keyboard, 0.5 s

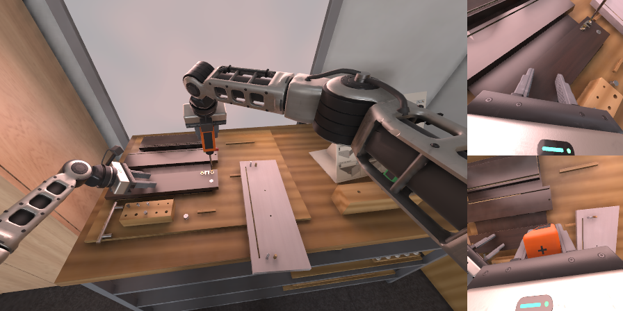R -84 328 478, -6 93 36, 98 0 18, 42. L -301 487 422, 56 67 48, 64 1 -77, 44. Base. Camera 542, 0 66 75, 100 0 0

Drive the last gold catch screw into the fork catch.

R> f4 s2 x10
